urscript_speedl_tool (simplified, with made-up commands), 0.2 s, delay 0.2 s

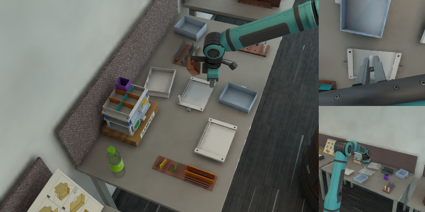R 149 1124 1001, 1 100 1, -11 1 -99, 10. Camera 1860, -6 78 62, 100 8 0

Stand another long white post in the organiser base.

speedl(in_tool([-0.061, 0.102, 0.137, 0.03, 0.02, -0.04]), a=5)
rq_move(255)
